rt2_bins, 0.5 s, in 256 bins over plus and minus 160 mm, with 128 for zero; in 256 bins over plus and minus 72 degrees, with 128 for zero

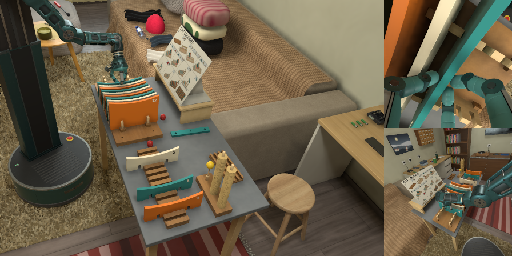R 291 373 873, 3 -2 -100, -92 40 -4, 16, tips 0 -24 152, 11 6 149, -10 6 151. Base. Camera 1618 -629 2014, -45 60 -66, 73 68 11

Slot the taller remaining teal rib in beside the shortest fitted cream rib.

0 131 127 150 128 128 128 204 128 124 129 134 132 129 121 132 128 128 128 128
